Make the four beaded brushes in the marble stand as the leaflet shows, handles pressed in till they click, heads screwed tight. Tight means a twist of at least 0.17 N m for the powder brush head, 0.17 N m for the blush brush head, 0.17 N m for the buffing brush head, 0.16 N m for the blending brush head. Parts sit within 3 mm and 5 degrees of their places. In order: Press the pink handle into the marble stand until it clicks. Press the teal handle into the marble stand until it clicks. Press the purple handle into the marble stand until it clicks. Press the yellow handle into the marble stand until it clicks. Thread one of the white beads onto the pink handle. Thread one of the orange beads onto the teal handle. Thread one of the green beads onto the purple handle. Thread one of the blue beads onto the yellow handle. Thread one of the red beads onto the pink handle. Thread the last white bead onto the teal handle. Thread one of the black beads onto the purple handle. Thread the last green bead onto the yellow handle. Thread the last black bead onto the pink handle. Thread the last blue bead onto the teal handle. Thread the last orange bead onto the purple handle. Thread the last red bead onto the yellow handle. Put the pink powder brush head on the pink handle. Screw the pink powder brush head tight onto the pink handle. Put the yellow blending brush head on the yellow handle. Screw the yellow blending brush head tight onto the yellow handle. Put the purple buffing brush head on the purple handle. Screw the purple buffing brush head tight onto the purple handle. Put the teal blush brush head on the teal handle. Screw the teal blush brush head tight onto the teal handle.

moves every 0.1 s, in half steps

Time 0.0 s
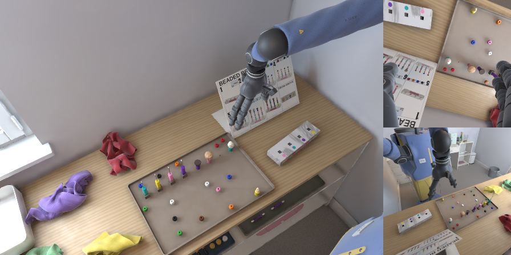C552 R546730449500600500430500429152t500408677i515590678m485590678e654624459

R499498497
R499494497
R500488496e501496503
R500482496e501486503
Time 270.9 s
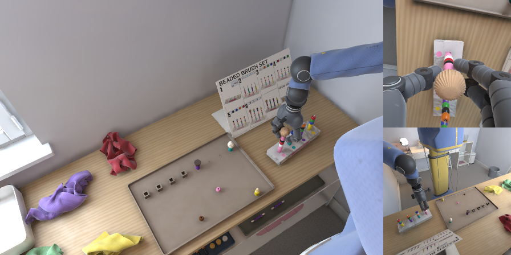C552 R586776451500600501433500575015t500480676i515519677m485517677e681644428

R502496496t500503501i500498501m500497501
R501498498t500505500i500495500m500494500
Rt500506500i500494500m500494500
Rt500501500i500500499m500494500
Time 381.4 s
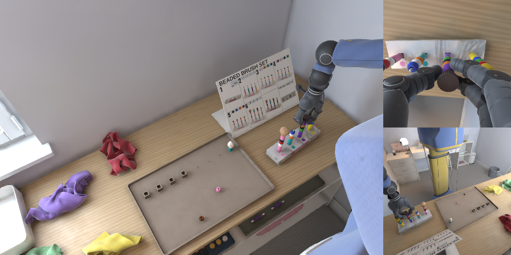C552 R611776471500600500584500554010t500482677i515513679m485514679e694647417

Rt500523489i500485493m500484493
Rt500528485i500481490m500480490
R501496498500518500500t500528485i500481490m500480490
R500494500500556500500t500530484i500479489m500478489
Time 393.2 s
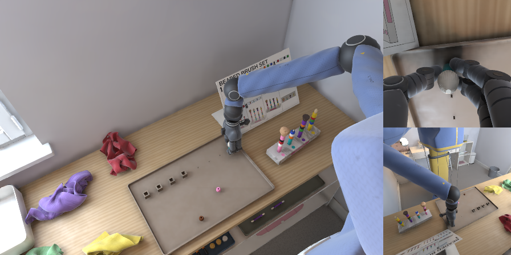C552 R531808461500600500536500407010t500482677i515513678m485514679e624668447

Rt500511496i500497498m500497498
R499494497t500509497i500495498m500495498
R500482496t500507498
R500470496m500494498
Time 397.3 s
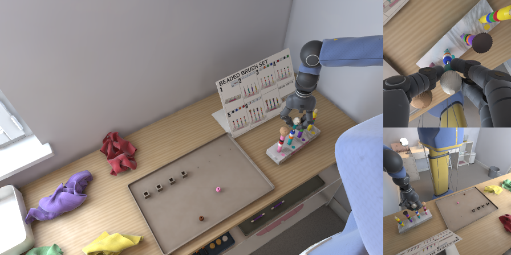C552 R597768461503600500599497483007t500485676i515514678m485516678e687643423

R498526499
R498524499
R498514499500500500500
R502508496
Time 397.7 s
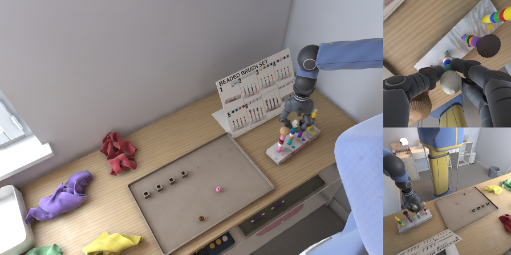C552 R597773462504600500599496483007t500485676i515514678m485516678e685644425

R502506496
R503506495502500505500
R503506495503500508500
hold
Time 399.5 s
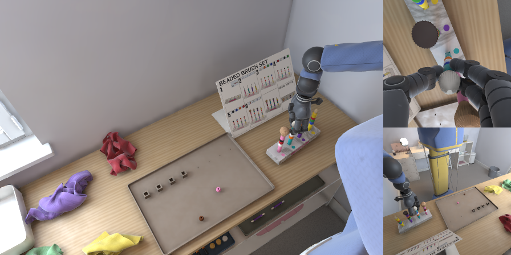C552 R598776462500600500515500401007t500484676i515513677m485514678e688645422

R499504493t500498500i500502500m500502500
Rt500498500i500503500m500503500
R498502495t500497500i500505500m500505500
R498500495500492500500t500496499i500506500m500505500
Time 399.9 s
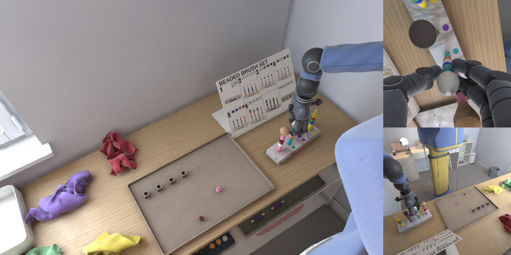C552 R598777462500600500516500401015t500480677i515517677m485518677e688646422

R498498495500458500500t500496500i500505501e499496502
R497496496502424501500t500498500
R496496498502410501500m500501500
R500498496500406500500i500501500
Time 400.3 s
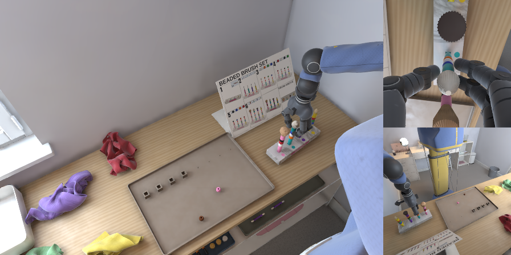C552 R597777462500600500559500419021t500477676i515520678m485520678e687645423

R500496496500404500500
R498496495500406500500e496494505
R497496496502414501500t500505500i500495500m500496500
R498496499502450501500i500496500
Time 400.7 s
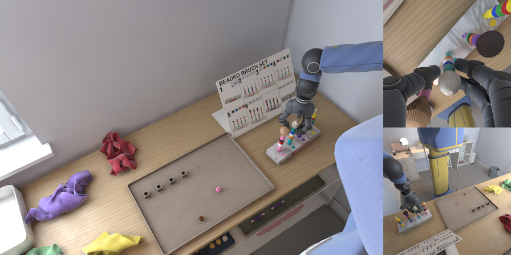C552 R597777461500600500597500476020t500478677i515520678m485520678e687644423

Rt500505500i500495500
Rt500505500i500495500m500496500
R499496497500510500500m500496500
R499496497500544500500t500505498i500496498m500497499
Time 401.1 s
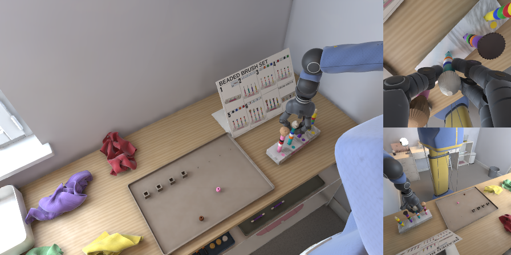C552 R597777461500600500597500475010t500483677i515516679m485514678e687645423

R501496498500578500500t500514493i500489495m500491496
R501498498500592500500t500522488i500482492m500485493
R502496496498596499500t500522489i500482492
R502494496498594499500t500524488i500480491m500487494e499498502
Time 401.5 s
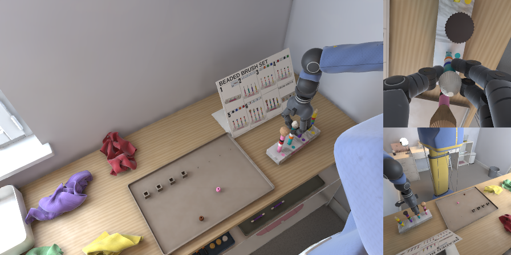C552 R597777462500600500559500419005t500485675i515515677m485510676e687645423

R503494495500596500500t500525487i500479490m500487494
R503494495500584500500t500517493i500486495m500491497
R501494494500546500500t500504498i500497499m500498499
Rt500499500i500501500m500501500
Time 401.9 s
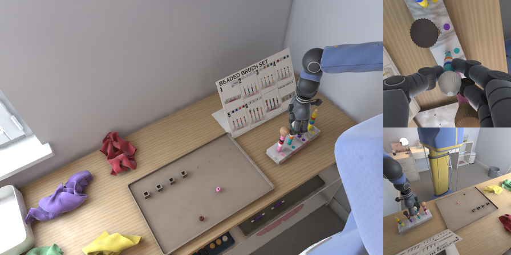C552 R597777462500600501515501401007t500483676i515515678m485510676e688645422

Rt500498500i500503500m500503500
R501496494500488500500t500498499i500504500m500504500
R501496494500452500500t500498499i500504500m500504500
R500496496500418500500m500503500
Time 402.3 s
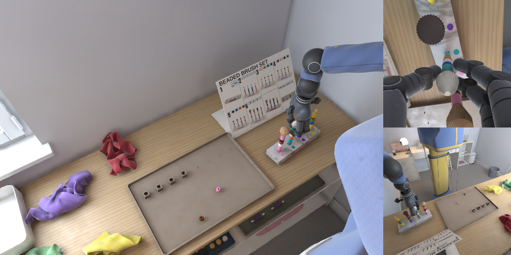C552 R597777461500600500538500408015t500480676i515519678m485514676e688645422

R497496496500406500500e496494505
R497498496501406498500t500498500m500504502
R497496496503406499500t500498501i500496500m500500502
R500498496500406500500t500498501
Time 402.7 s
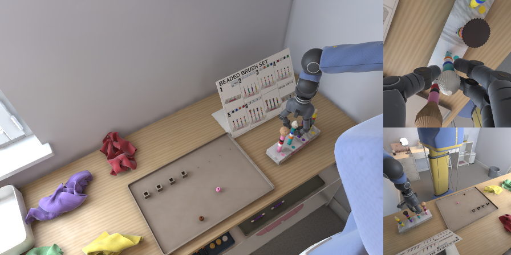C552 R597777461500600500590500456017t500478676i515518678m485517678e687645423

R500496496500420500500t500498501i500496500m500497501
R499496497500458500500t500499500i500499500m500500501
R499496497t500506498i500496498m500496498
Rt500517494i500488495m500489495
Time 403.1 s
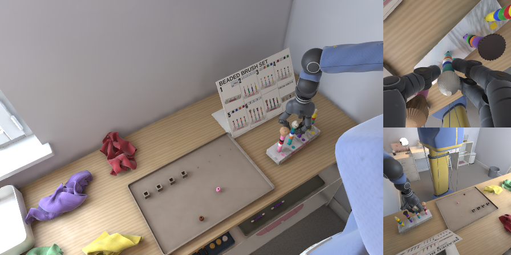C552 R597777461500600500598500482012t500480675i515516677m485513677e687645423

R499496497502514501500t500526488i500481491m500481491
R499496497500552500500t500524488i500479491m500482492
R501496498500584500500t500519491i500482493m500488495
R501494498500594500500t500518492m500491496e499496502
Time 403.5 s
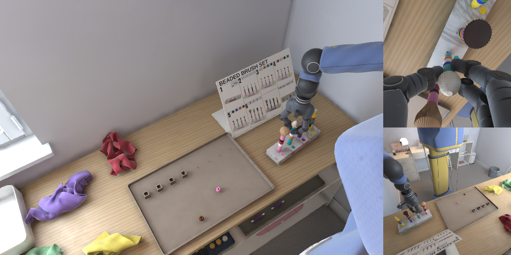C552 R597777462500600500581500441004t500484674i515514677m485508675e687645423

R501494498500594500500t500521490i500479491m500488495
R502496496500594500500t500525488i500477490m500486494
R502496496500596500500t500525487i500477489m500485493
R502496496500576500500t500514494i500487495m500492497
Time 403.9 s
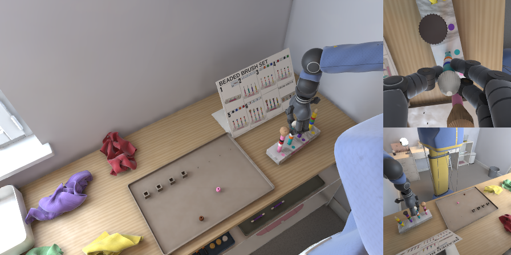C552 R597777462500600500531500405004t500484675i515514677m485507675e687645423

R503496495500538500500t500502500i500499500m500500499
Rt500499500i500502500m500502500
Rt500498500i500503500m500503500
R500496496500480500500t500498499i500503500m500503500
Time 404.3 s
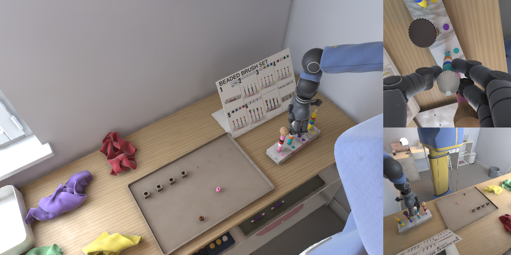C552 R597777462500600501517500401009t500481675i515516677m485509675e688645422

R500496496500444500500m500503500
R500496496500416500500m500503500
R497496496500404500500e496494505
R497496496500404500500t500496502i500499501m500504503
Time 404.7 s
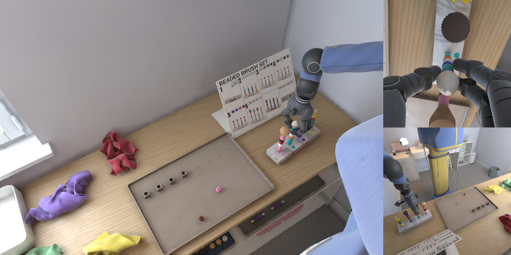C552 R597777462500600500571500430013t500480675i515518677m485513675e687645423

R497496496502404501500i500496501m500501503
R501498494502406501500
R500498496500428500500t500505499i500496498m500498499
R499496497500466500500t500517493i500488494m500489495
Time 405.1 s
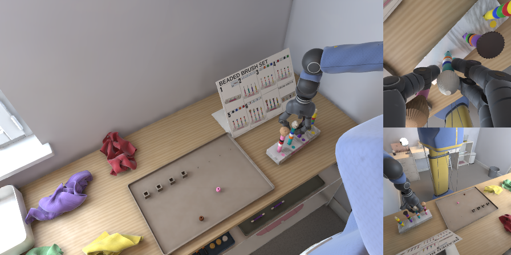C552 R597777461500600500598500481012t500479676i515516678m485513677e687645423

Rt500527487i500480490m500482491
Rt500525487i500478490m500482491
Rt500520491i500481492m500487494
Rt500516494i500484494m500491497
hold
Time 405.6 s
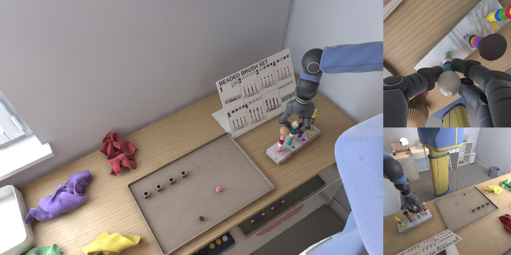C552 R597777461500600500598500482005t500484674i515514677m485508676e687645423

Ri500483493
R499496497500508500500t500517493i500482493m500489496
R499496497500540500500
R501496498500576500500
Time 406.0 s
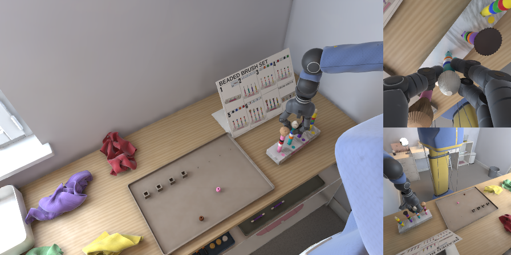C552 R597777461500600500595500470005t500484675i515514678m485508676e687645423

R501496498500592500500t500519491i500480491m500487494e499496502
R501496498500594500500t500521489i500479490m500486493
R501496498500596500500t500524488i500477490m500485493
R502496496498596499500t500523489
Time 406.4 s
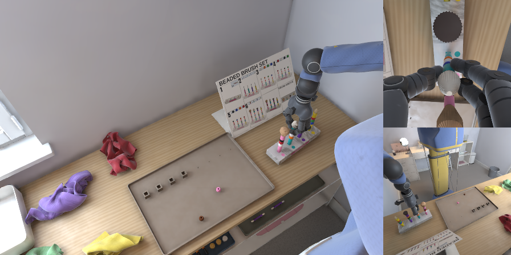C552 R597777462500600500544500410004t500484675i515514678m485508676e687645423

R502496496498586499500t500516493i500484494m500490496
R503494495500550500500t500505498i500495498m500497499
Rt500499500i500501500m500501500
R500494496t500498500i500503500m500502500
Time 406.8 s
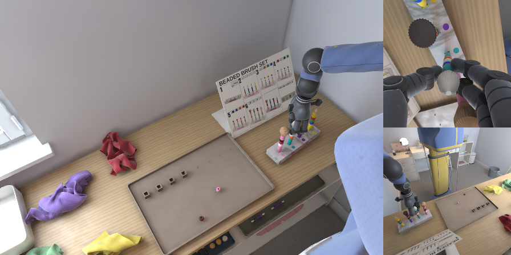C552 R597777462500600500515500401007t500482676i515515678m485508676e688645422

R502492496500490500500t500498500i500504500m500504500
R500492496500454500500t500498500i500504500m500505500
R499494497500420500500t500498499
R499498497501406498500m500503500e496498505
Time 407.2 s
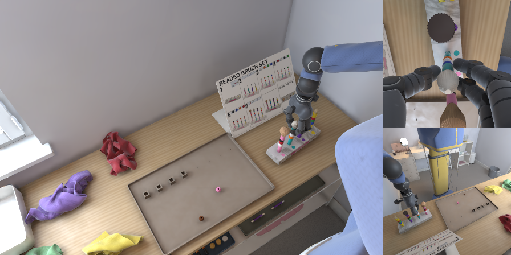C552 R597776462500600500553500415014t500479675i515519678m485513676e688645422

R497498496503406499500i500502500m500505500
R497496496502406501500t500504502i500495500m500500502
R500496496500406500500t500507502
R500496496500418500500t500502501e499496502
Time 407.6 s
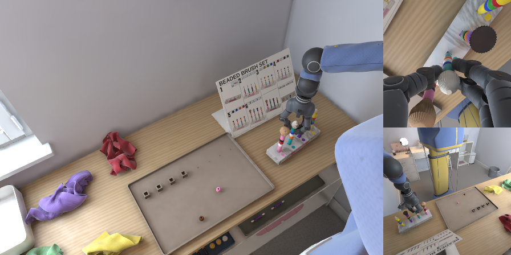C552 R597776462500600500595500470010t500482677i515516679m485514678e688645422

R500498496500454500500t500501499i500498499
Rt500510495i500491496m500492496
Rt500517492i500487494m500488494
R499496497500514500500t500517493i500487495
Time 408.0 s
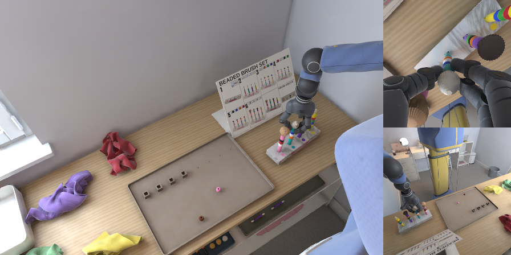C552 R597776461500600500598500481006t500484675i515514677m485511677e687644423

R499494497500548500500t500518492i500486494m500489495
R501494498500580500500t500519491i500485494m500488495
R501494498500594500500t500520490i500484493m500487494
R501494498500596500500t500522489i500482492m500485493
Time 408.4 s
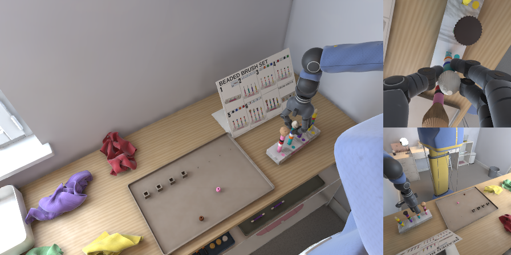C552 R597776462500600500571500429005t500484675i515514677m485510676e687645422

R502494496500594500500t500524487i500480491m500484492e503498499
R502494496500594500500t500525487m500484493
R502494496500580500500t500515493i500488495m500491496
R501494494500544500500t500503499i500498499m500499499
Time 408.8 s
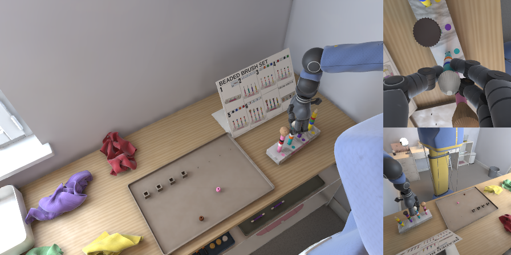C552 R597776462500600500516500401005t500484675i515513677m485510676e688645422

Rt500499500i500501500m500502500
R500494496t500498500i500503500m500503500
R500494496500482500500t500497499i500504500m500504500
R499496497500446500500i500504500m500504500
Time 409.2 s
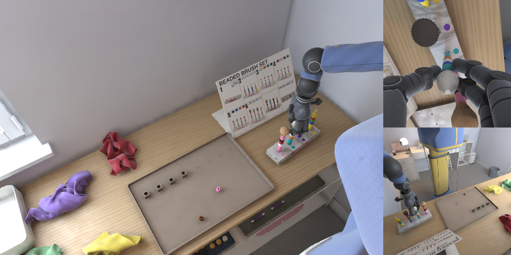C552 R598776462500600500525500403013t500480676i515517677m485513676e688645422

R499496497500416500500
R497496496500406500500e496494505
R497498496500406500500t500498502i500500501m500502502
R497496496502406501500t500501502i500497501m500499502
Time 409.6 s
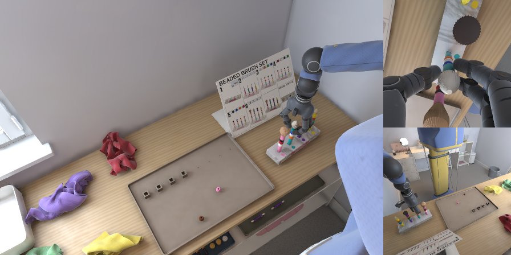C552 R597776462500600500581500442017t500478676i515519678m485516677e687644423

R501498494502406501500t500502501m500498501
R500496496502424501500t500505500i500495500m500497500
R499496497501462498500t500505500
Rt500504498i500496498m500497499
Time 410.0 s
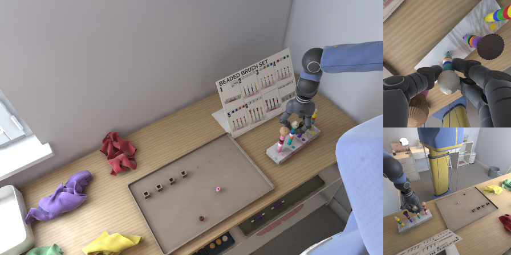C552 R597776461500600500598500482010t500482677i515516679m485514678e687645423

R499496497500500500500t500514494i500488495m500490496
R499496497500518500500t500521490i500482492m500484493
R499496497500556500500t500518492i500485494m500487495
R501496498500586500500t500515493i500486495m500490496
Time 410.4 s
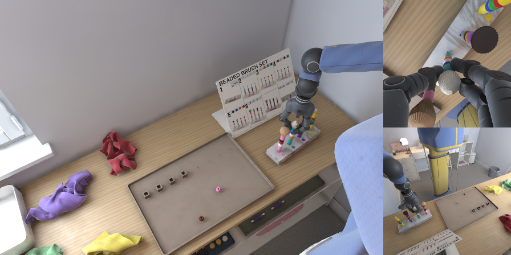C552 R597776462500600500590500456005t500484676i515514678m485510677e687645423

R501494498500594500500t500515493m500490496e503498499
R501494498500594500500t500518492i500485494m500489496
R502496496500596500500t500519491i500484493m500488495
R502496496500594500500
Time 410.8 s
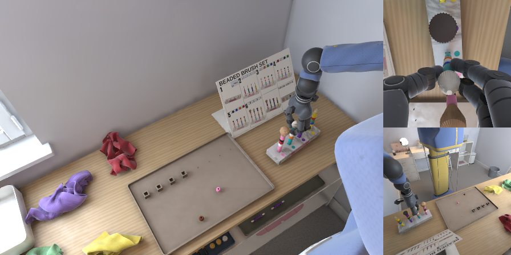C552 R597776462500600500538500407005t500484676i515513678m485510677e687645423

R502494496500572500500t500510496i500492497m500494498
R500494496500534500500t500501500i500500501m500501500
R500496496t500499500i500502500m500502500
R500496496t500498500i500503500m500503500
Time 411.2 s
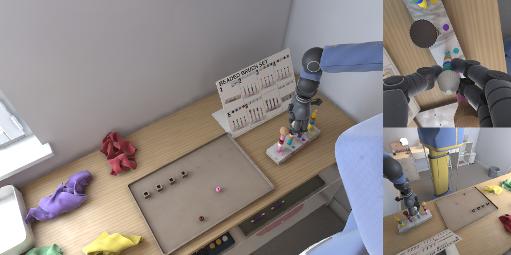C552 R597776462500600500515500401009t500482677i515515678m485511677e688646422

R500496496500476500500t500497500i500504500m500504500e499496502
R500496496500438500500t500496500i500506500m500508501
R497496496500414500500t500495500m500508501
R498498495500406500500t500498500
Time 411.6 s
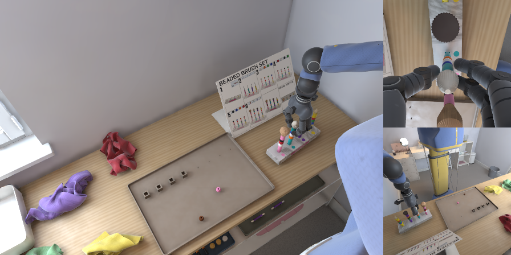C552 R597776462500600500559500419021t500476677i515520678m485519678e688645422

R497498496502404501500t500504500i500496500m500497500
R499496497502406501500i500495500e499494502
R500496496500406500500t500505500i500495500m500495500
R499496497500432500500t500505500i500495500m500496500
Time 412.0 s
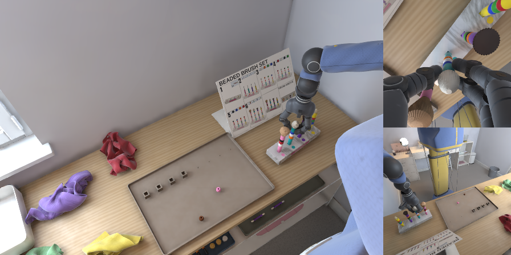C552 R597776461500600500597500476012t500481677i515517678m485515678e687644423

R500498496500470500500t500504499i500497499m500498499
Rt500514494i500488495m500490496
Rt500523488i500480491m500483492
Rt500523488
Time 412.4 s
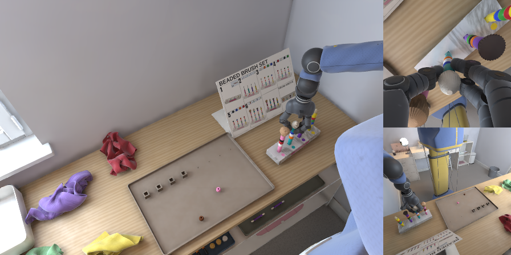C552 R597776461500600500598500482005t500485676i515514678m485510676e687645423

Ri500481492m500486495
Rm500487495
R501494498500526500500
R501494498500564500500m500488495
R501494498500588500500t500521490i500482492m500489495
